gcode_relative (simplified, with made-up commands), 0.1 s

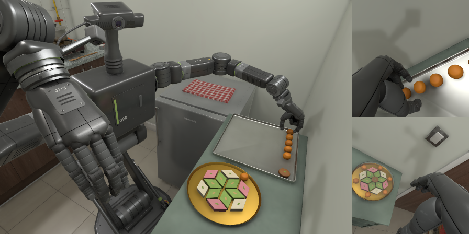R 424 -320 398, 0 0 -100, 100 0 0, 96, tips 15 -12 123, 21 106 124, 4 106 125, -13 107 122, -28 104 102. L 568 510 64, 0 0 -100, -93 -36 1, 23, tips 14 -20 124, 15 -74 125, 6 -43 74, -10 -40 65, -22 -39 59. Base. Camera 669 -420 655, -53 63 -57, 76 66 2

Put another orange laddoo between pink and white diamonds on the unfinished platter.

T2 G91 G1 X1.4 Y14.9 Z-0.1 A-0.2 B0.1 C1.4 S23.7
